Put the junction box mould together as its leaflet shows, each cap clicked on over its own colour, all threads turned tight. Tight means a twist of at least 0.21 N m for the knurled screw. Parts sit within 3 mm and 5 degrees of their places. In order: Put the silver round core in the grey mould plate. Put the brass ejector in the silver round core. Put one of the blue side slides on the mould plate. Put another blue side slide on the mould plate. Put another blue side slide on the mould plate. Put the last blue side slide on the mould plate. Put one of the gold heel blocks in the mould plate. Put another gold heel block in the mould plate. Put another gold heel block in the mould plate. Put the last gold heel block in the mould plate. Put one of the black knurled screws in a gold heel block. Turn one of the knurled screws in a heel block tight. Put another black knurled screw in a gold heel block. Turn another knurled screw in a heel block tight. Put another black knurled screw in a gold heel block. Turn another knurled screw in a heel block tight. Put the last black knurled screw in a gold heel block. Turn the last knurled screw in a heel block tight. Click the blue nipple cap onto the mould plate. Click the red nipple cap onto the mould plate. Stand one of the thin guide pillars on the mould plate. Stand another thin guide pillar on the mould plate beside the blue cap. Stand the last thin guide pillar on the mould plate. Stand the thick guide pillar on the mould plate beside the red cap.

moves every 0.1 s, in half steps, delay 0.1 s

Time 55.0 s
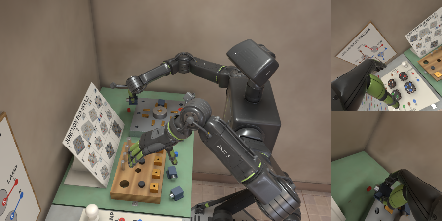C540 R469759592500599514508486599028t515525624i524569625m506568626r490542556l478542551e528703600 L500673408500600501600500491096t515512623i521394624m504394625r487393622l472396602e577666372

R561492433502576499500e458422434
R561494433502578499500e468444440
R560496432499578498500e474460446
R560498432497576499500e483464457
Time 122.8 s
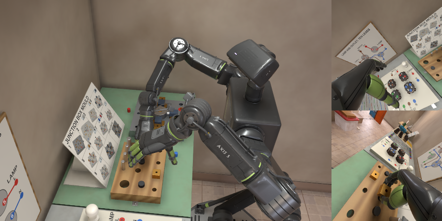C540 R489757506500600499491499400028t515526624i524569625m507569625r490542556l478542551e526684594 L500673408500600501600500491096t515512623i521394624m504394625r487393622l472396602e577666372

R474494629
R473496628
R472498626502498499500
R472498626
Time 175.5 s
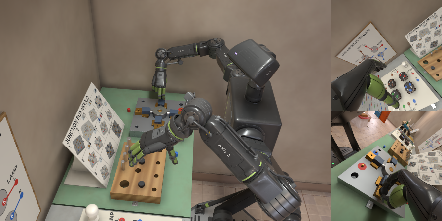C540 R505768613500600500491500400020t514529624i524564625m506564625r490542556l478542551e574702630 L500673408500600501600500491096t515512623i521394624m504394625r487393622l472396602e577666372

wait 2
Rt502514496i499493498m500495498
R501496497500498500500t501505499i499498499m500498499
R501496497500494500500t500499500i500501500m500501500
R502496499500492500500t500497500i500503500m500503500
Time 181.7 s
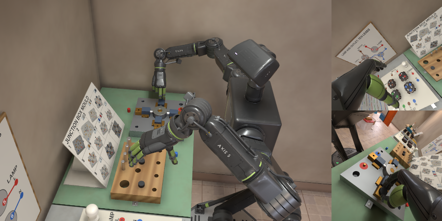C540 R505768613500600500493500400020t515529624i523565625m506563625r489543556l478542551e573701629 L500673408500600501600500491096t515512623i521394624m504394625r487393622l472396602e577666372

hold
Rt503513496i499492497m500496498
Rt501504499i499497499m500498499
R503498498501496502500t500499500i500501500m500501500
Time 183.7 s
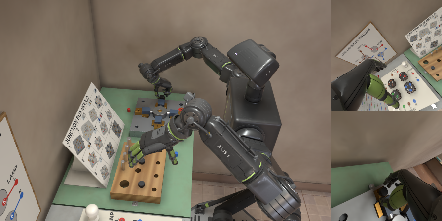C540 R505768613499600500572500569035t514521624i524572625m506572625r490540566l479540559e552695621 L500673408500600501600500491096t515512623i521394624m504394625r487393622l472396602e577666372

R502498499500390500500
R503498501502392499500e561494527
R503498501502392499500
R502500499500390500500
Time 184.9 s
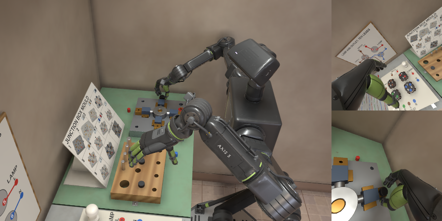C540 R505768613499600500431499573035t515521624i524572625m506572625r490540566l479540559e588700631 L500673408500600501600500491096t515512623i521394624m504394625r487393622l472396602e577666372

R500498500500502500500t500504500i500495500m500495500
hold
R500500500500504500500t500504500i500495500m500495500
R502500499500508500500t500504500i500495500m500495500
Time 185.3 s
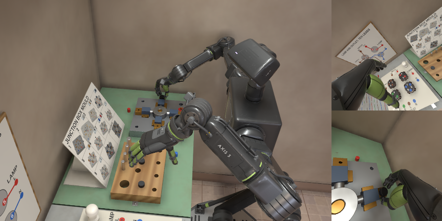C540 R505768613499600500433499574027t515525624i524567625m506567625r490540566l479540559e587700631 L500673408500600501600500491096t515512623i521394624m504394625r487393622l472396602e577666372

R503498501500516500500i500496500m500496500
R500500500500528500500t500504500i500499500
R500500500499546498500t501500500i500499499
R500500500499562498500t502512497i499493498m500494497r500500499l500500499
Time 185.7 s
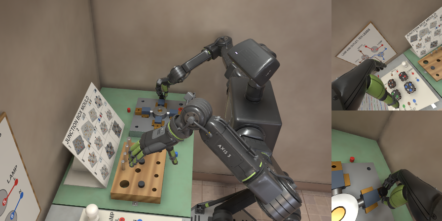C540 R505768613499600500450500587023t513527624i524565625m506565626r490540566l479540559e581699631 L500673408500600501600500491096t515512623i521394624m504394625r487393622l472396602e577666372

R500500500500580500500t504523493i498487496m500489495r500500497l500500497
R500498500500594500500t505528490i498485496m499486494l501500497
R500498500502600499500r500500497
R500498500502600499500r500500497l501501498e424494471
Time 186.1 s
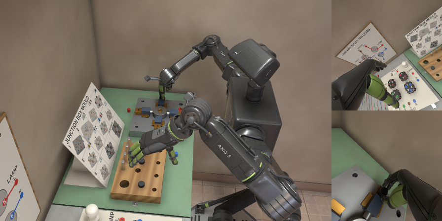C540 R505768613499600500513500599018t513529624i525563625m505562625r490540563l479540556e563697626 L500673408500600501600500491096t515512623i521394624m504394625r487393622l472396602e577666372

R500498500500600500500t505523492i497488496m500490496l500500498
R498498501498600501500t505519494i497490497m501492497r500500497l500500498
R498500501497600499500t505516496i498492498m501494498l500500498e454498475
R498498501499600498500t505513497i498493498m501495498r500501497l500501498
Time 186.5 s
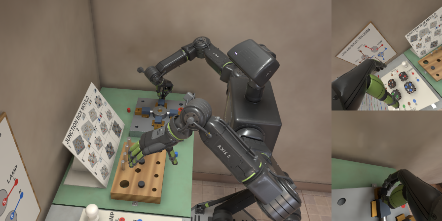C540 R505768613499600500576501565019t513529624i524563626m506562625r490540560l479540554e552697621 L500673408500600501600500491096t515512623i521394624m504394625r487393622l472396602e577666372

R499498503500600500500t505511497i498493498m500496498l500501498e476504486
R499500503499600503500t504508498i499494498m500496499r500501498l500501498
R501500502499600503500t504507498i499495498m500497499r500501498
R501500502498600501500t503505499r500502499
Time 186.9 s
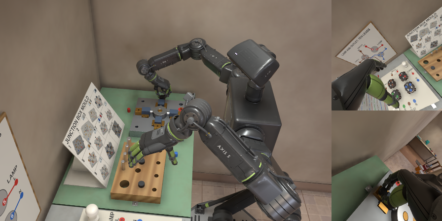C540 R505768613499600501600501496019t515529624i524564626m506563625r490541557l478541551e549698620 L500673408500600501600500491096t515512623i521394624m504394625r487393622l472396602e577666372

R499500503498600501500r500501501l501500501e517508509
R499498503498600501500m500498499r500500502l501499502
R502498503498600501500t502507499r500499503l501499503
R502500503498600501500m500497499
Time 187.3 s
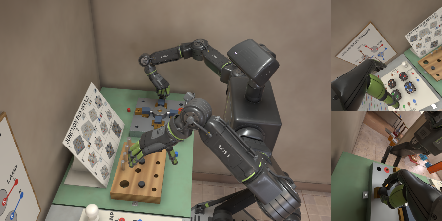C540 R505768613500600500572500430020t515528624i524564625m506563625r490542559l479540553e554700623 L500673408500600501600500491096t515512623i521394624m504394625r487393622l472396602e577666372

R501500502498600501500i499495499
R503500501498598501500t503506498r500500501l500500501
R503498501499586503500m500498499
R503498501499570503500
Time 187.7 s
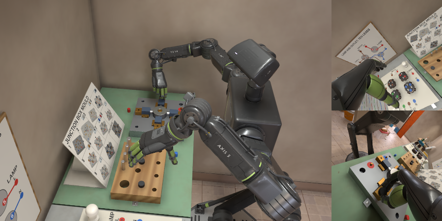C540 R505768613500600500517500401020t515528624i524564625m506562625r490542560l479540555e565701627 L500673408500600501600500491096t515512623i521394624m504394625r487393622l472396602e577666372

R503498501498542501500
Rm500498500
Rr500500501l500500501
hold
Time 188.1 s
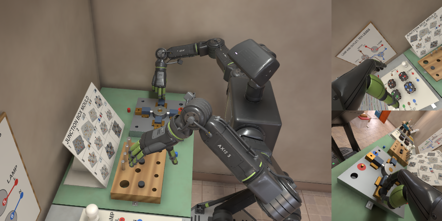C540 R505767613500600500492500400019t515529624i524563625m506562625r490542561l478540555e574702630 L500673408500600501600500491096t515512623i521394624m504394625r487393622l472396602e577666372

Rt502505499i499497499m500499499
Rt500502500i500499500
R503500501501498502500t500499500i500501500m500501500r500500499l500500499
R502500499500496500500t500497500i500503500m500503500
R502500499500492500500t500495500i500505500m500505500
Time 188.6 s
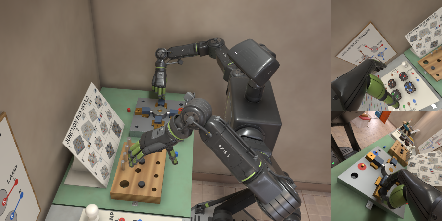C540 R505768613499600500493500400022t514527624i524565625m506564625r490542561l478540555e574702630 L500673408500600501600500491096t515512623i521394624m504394625r487393622l472396602e577666372

R500500500500482500500t501492500i500508500m500510500r500500502l500500502
R500498500500470500500t501495500i500505500m500507500r500498503l500500502
R500498500500450500500t500499500r500498503
R502498499501432502500r500499503l500500502
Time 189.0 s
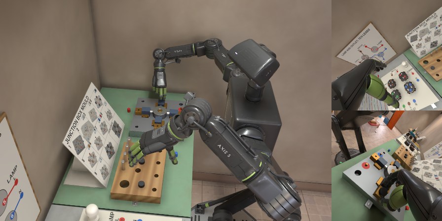C540 R505768613499600500516500401036t515521624i524572625m506572625r490540563l478540557e568702628 L500673408500600501600500491096t515512623i521394624m504394625r487393622l472396602e577666372

R501498497503412501500
R502498499503398501500e427492472
R500498500502390499500r500500501l501499502
R500496500502390499500
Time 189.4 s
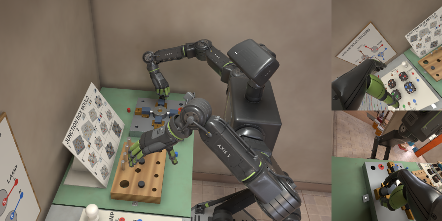C540 R505768613499600500578501437035t515522624i524572625m506572625r490540565l478540559e554701622 L500673408500600501600500491096t515512623i521394624m504394625r487393622l472396602e577666372

R502498499502390499500
R502498499503390501500e478478485
R503498501503390501500e488466491
R503496501503390501500
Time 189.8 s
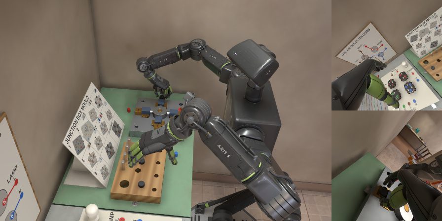C540 R505768613499600500600501504035t515522624i524572625m506572625r490540566l479539560e549699620 L500673408500600501600500491096t515512623i521394624m504394625r487393622l472396602e577666372

R502498499502390499500
R503500501502390499500
R503500501502390499500
R503498501500390500500
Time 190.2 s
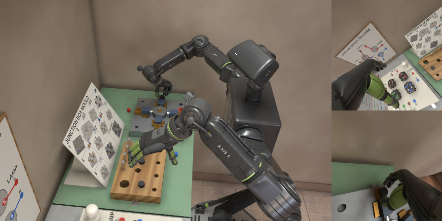C540 R505768613499600500557500582035t515522624i524572625m506572625r490540566l479539560e554694622 L500673408500600501600500491096t515512623i521394624m504394625r487393622l472396602e577666372

R503498501500390500500
R503498501500390500500
R502500499500390500500
R502500499501394502500
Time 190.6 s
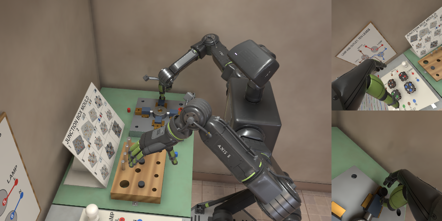C540 R505768613500600499478501598035t515522624i524572625m506572625r490540566l479539560e571696629 L500673408500600501600500491096t515512623i521394624m504394625r487393622l472396602e577666372

R503498501501410502500
R501498502501430502500t500500501
R499498503501460502500
hold
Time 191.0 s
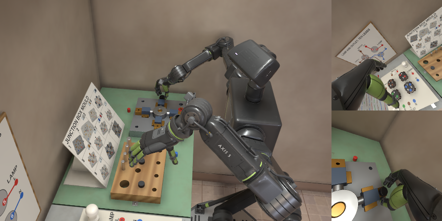C540 R505768613499600501432499573035t515522625i524572625m506572625r490540566l479539560e587701631 L500673408500600501600500491096t515512623i521394624m504394625r487393622l472396602e577666372

R500500500
hold
hold
hold
Rt500506500i500495500m500490500
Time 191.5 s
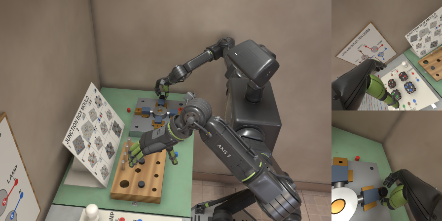C540 R505768613499600501432499573035t515522625i524572625m506572625r490540566l479539560e587701631 L500673408500600501600500491096t515512623i521394624m504394625r487393622l472396602e577666372

R500498500500502500500
R500498500500504500500t500506500i500495500m500495500
R500498500500508500500t500502499i500499500
R500498500500516500500t501510497i499496499m500496498r500501499l500500499
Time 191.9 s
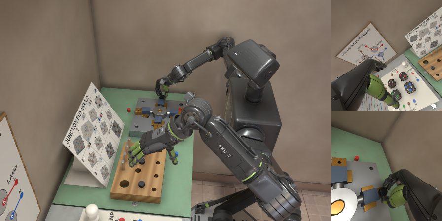C540 R505768613499600501433499575024t515527625i524566625m506565625r490540566l479539560e587701631 L500673408500600501600500491096t515512623i521394624m504394625r487393622l472396602e577666372

R500498500500526500500t501515495i499494498m500493497r500500497l501500497
R500498500500544500500t502516496i499493498
R500498500500564500500t503518495i499492498m500492497r500500497l501500497e430476489
R498498501500582500500t503521493i498491497m500491496r500500497l500500497
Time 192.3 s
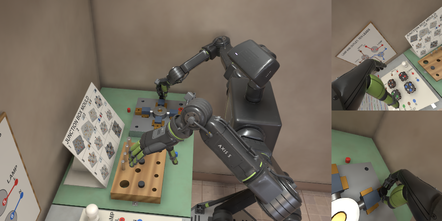C540 R505768613499600500461500592020t514530624i524565625m506564624r490540563l479539557e577698630 L500673408500600501600500491096t515512623i521394624m504394625r487393622l472396602e577666372

R498498501500594500500t504523492i498489497m499490496r500500497
R498498501500598500500t504524491m499490496r500500497l500500498
R499498503500600500500t505526490i498488496m499488495r500500497l500501498
R501498502499600498500t504520493i499490497m500490496l500501498e436500472
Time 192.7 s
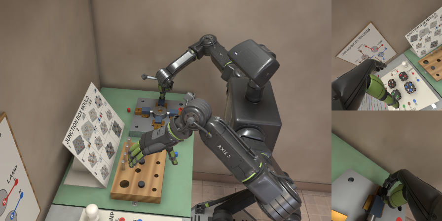C540 R505767613499600501530500595011t514536622i523560624m505563624r491540559l479540554e559696625 L500673408500600501600500491096t515512623i521394624m504394625r487393622l472396602e577666372

R501502502497600499500t503513496i500495499m500491497r499501499
R500502500498600501500t503515495r499501499l500501499
R500502500498600501500t503513496m500492497r500501499l500501499
R500502500498600501500t502509498i499499500m500494498r500501499e476504486
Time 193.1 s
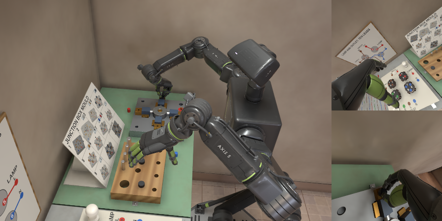C540 R505767613499600501587500550010t514535623i523560624m506562625r490541557l478541552e551697620 L500673408500600501600500491096t515512623i521394624m504394625r487393622l472396602e577666372

R500502500498600501500t502505499i499500500m500496499r500501499l500501499e482494489
R500502500498600501500t501502499i500502500m500497499r500501499
R501504502498600501500t501500500m500498499r500502500
R501504502498600501500t501498500i500503501m500499499r500501501l501499501
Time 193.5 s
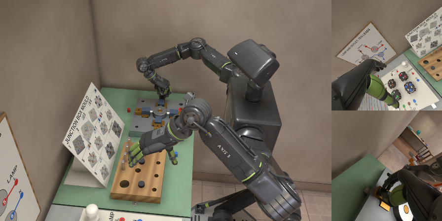C540 R505767613500600501598500478011t515535623i523561624m506562625r490542556l478542551e549698620 L500673408500600501600500491096t515512623i521394624m504394625r487393622l472396602e577666372

R501502502498600501500r500500502l501499502
R501502502497600502500t501501500i500501501m500498499e542506522
R501504502499600503500t501504499i500499500m500496499r499500500
R501504502499600503500t501507499i500498500m500495499r499501499l500501499
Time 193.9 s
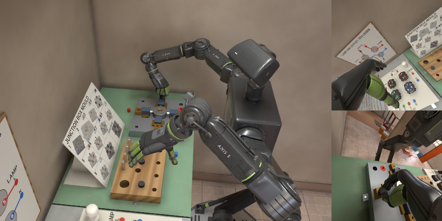C540 R505767613500600500564500424011t515535623i523561624m506562625r490542558l479541553e554699623 L500673408500600501600500491096t515512623i521394624m504394625r487393622l472396602e577666372

R501504502498598501500t501506499i500499500r500501498
R501504502498586501500t500505499m500497499
R503504501498568501500t500502499i500501500m500498499l500500499
R503504501499540503500t501500499i500502500m500499499l500499500
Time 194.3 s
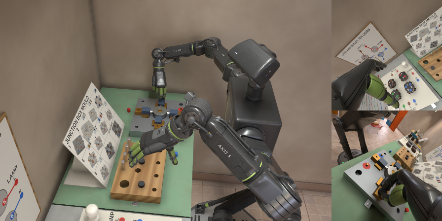C540 R505767613500600500503500400011t515535623i523560624m506561625r490543557l478542552e569700628 L500673408500600501600500491096t515512623i521394624m504394625r487393622l472396602e577666372

Rt501499500i500503501r500499502l501499501
Rt501498501r500499503l501499503
R502504499500500500500t501501500i500502501
R503504501t501503499i500501500m500498499r499500500l500500501
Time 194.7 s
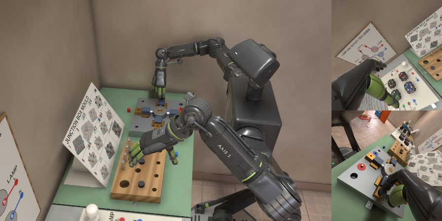C540 R505767613500600500492500400012t514534623i523562625m506561624r490542559l479541554e574701630 L500673408500600501600500491096t515512623i521394624m504394625r487393622l472396602e577666372

Rr500500499l500500499
Rt501499500i500502500m500501500r500500501l500500501
R503504501500496500500t501493501i500507501m500507501r500499504l500500503
R503504501500494500500t501488502i501509501m500510501
R503502501501492502500t501487502r500500503l500500503
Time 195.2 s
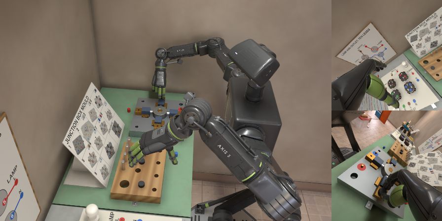C540 R505767613500600500493500400020t515532623i523568625m506567625r490541562l478540556e573701629 L500673408500600501600500491096t515512623i521394624m504394625r487393622l472396602e577666372

R502504503501482502500t501486502i500504500r500500502
R502504503500468500500t500489501r500500502
R500500500500450500500t500498500l500500501
R502498499503432501500t500502500r500500502
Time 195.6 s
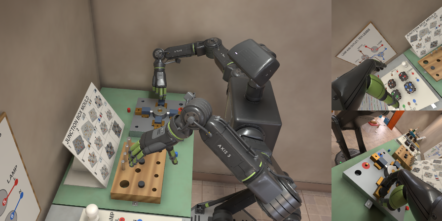C540 R505768613499600500516500401038t515519625i523572625m506571625r490541565l478540558e567701628 L500673408500600501600500491096t515512623i521394624m504394625r487393622l472396602e577666372

R501498497503412501500r500499501l501499501
R501498497502398499500r500499501
R500498500502390499500e435490466
R503498501502388499500
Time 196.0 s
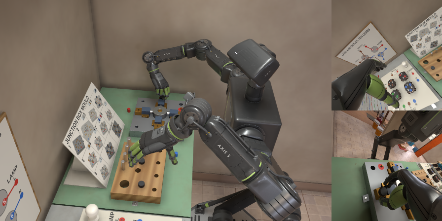C540 R505768613499600500570500429035t515521625i523572625m506571625r490540566l479539559e557701624 L500673408500600501600500491096t515512623i521394624m504394625r487393622l472396602e577666372

R503496501502390499500
R503498501503390501500
R502498499503390501500
R502498499502390499500e502478499
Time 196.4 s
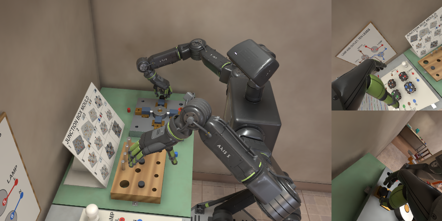C540 R505768613499600500599501514035t515521625i523572625m506571625r490540566l479539559e549698620 L500673408500600501600500491096t515512623i521394624m504394625r487393622l472396602e577666372

R503498501502390499500
R503498501500390500500
R503498501500390500500
R503500501502390499500
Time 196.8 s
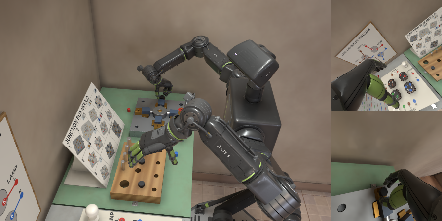C540 R505768613499600500565501576035t515521625i523572625m506571625r490540566l479539559e552695621 L500673408500600501600500491096t515512623i521394624m504394625r487393622l472396602e577666372

R503500501502390499500
R503500501500392500500e577500530
R502500499500392500500
R502500499500392500500t499500499e608528529
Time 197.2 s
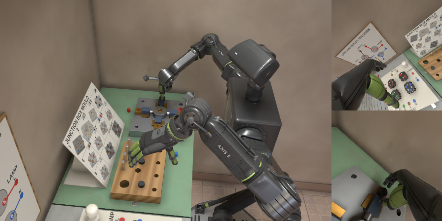C540 R505768613500600500489500599035t516522625i523572625m506571625r490540566l479539559e566695627 L500673408500600501600500491096t515512623i521394624m504394625r487393622l472396602e577666372

R503500501501408502500t499500500
R504500503501430502500t499500500
R501498502499460503500
hold
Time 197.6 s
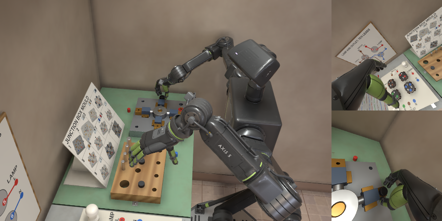C540 R505768613499600500432499573035t515522625i523572625m506571625r490540566l479539559e587701631 L500673408500600501600500491096t515512623i521394624m504394625r487393622l472396602e577666372

hold
hold
R501500502500502500500t500505500i500495500m500495500
hold
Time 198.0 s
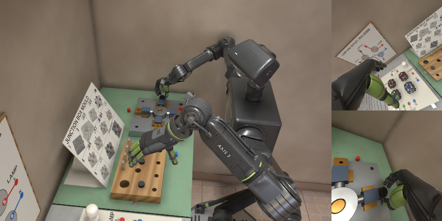C540 R505768613499600500432499573033t515523625i523571625m506570625r490540566l479539559e588701631 L500673408500600501600500491096t515512623i521394624m504394625r487393622l472396602e577666372

R503500501500504500500t500505500i500495500m500495500
R500498500500508500500t501500500i500495500m500495500
R500498500500516500500t500503500i500499500m500499500
R499498498500528500500t501514496i499494498m500495497r500500498l500500499
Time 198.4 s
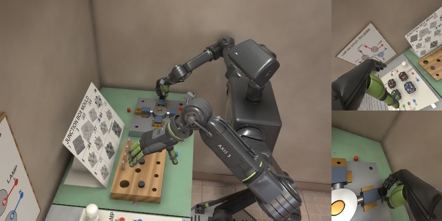C540 R505768613499600500435499576024t515526625i524565626m506564625r490540566l479539559e587701631 L500673408500600501600500491096t515512623i521394624m504394625r487393622l472396602e577666372

R499498498499546498500t503523493i499491497m500491496r500500497l500500497
R500498500499564498500t503518495m500493497r500500497l501500497
R500500500500580500500t503513496i499493498r500500497
R500502500500592500500t502506498i500499500m500496499r500500497l501501498e411482477
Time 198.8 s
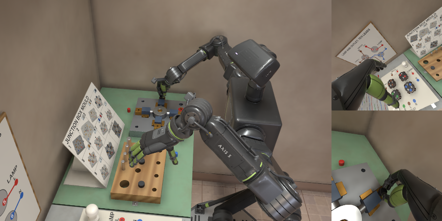C540 R505767613499600500476500597011t514535623i523560624m506563624r490540563l479539556e573698629 L500673408500600501600500491096t515512623i521394624m504394625r487393622l472396602e577666372

R500502500499600498500t502507498i499499500r500500497l500500498
R500502500499600498500t503509497i499498499m500495498l500500498
R500502500499600498500t503510497r500501498l500501498
R500502500499600498500t503511496i500497499m500494497
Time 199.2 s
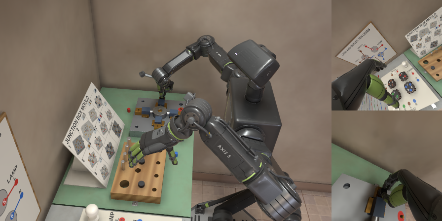C540 R505767613499600500547500588011t514535623i523560623m506563624r490540560l479540554e557696624 L500673408500600501600500491096t515512623i521394624m504394625r487393622l472396602e577666372

R500502500500600500500r500501498l500501498e458502478
R501502502498600501500t503510497i500497500m500494498r500501498e463492479
R499502503498600501500t503509497i499498500m500495498
R499502503498600501500r499501499l500501499
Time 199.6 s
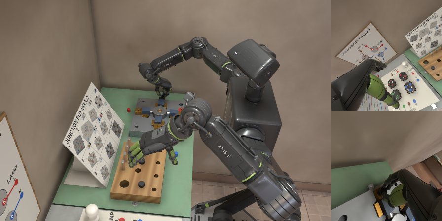C540 R505767613500600500594500533011t514536623i523560624m506563625r490541557l478541552e549696619 L500673408500600501600500491096t515512623i521394624m504394625r487393622l472396602e577666372

R499502503498600501500t502507498i500499500m500496498r499501499
R501502502498600501500t502505498
R501502502498600501500t502504499i499500500m500497499r500501499
R501502502499600503500t502503499i500501500e530506517
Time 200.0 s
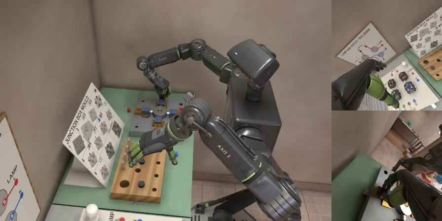C540 R505767613500600501592500461011t514535622i523560624m506563624r490542556l478542551e550700620 L500673408500600501600500491096t515512623i521394624m504394625r487393622l472396602e577666372

R501502502499602503500
R501502502498602501500t503505498
R503502501498600501500t502506498i499499500m500496498
R503502501499598503500t503508498
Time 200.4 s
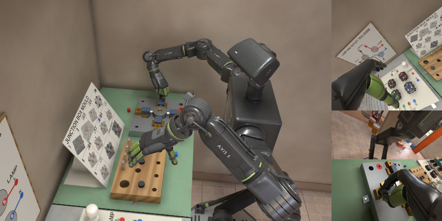C540 R505767613500600501542500409011t513535622i523560623m506562624r490543556l478542551e561701626 L500673408500600501600500491096t515512623i521394624m504394625r487393622l472396602e577666371

R504502503499588503500t503509497i499498500m499496498
R504502503498570501500
R503502501498542501500
Rt505507498i500499500
